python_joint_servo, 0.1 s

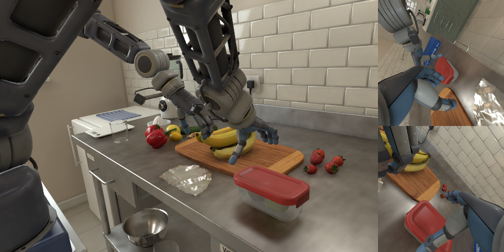R joints -112 -48 -118 123 56 -20 -91, 688 -243 132, 9 8 -99, 100 1 9, 81, tips 13 -27 93, 18 106 93, 3 106 94, -10 107 91. L joints 31 48 68 116 -54 18 -25, 645 -99 169, 25 2 -97, -9 100 0, 51, tips 12 -7 105, 18 -71 105, 3 -71 105, -10 -71 102. Torso joints 639. Camera 224 -598 370, 60 75 -27, 76 -64 -8
right.servo_j([-1.955, -0.845, -2.061, 2.150, 0.977, -0.355, -1.586])
right.gripper.move(0.081)
right.move_thumb(0.013, -0.027, 0.093)
right.move_index(0.018, 0.106, 0.093)
right.move_middle(0.003, 0.106, 0.094)
right.move_ring(-0.010, 0.107, 0.091)
left.servo_j([0.535, 0.837, 1.185, 2.020, -0.948, 0.308, -0.429])
left.gripper.move(0.051)
left.move_thumb(0.012, -0.007, 0.105)
left.move_index(0.018, -0.071, 0.105)
left.move_middle(0.003, -0.071, 0.105)
left.move_ring(-0.010, -0.071, 0.102)
torso.move(0.639)

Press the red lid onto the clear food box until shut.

right.servo_j([-1.878, -0.708, -2.057, 2.192, 1.065, -0.235, -1.624])
right.move_thumb(0.014, -0.028, 0.092)
right.move_index(0.018, 0.106, 0.092)
right.move_middle(0.003, 0.107, 0.093)
right.move_ring(-0.011, 0.107, 0.091)
left.servo_j([0.534, 0.837, 1.184, 2.020, -0.949, 0.307, -0.429])
left.move_middle(0.003, -0.072, 0.105)
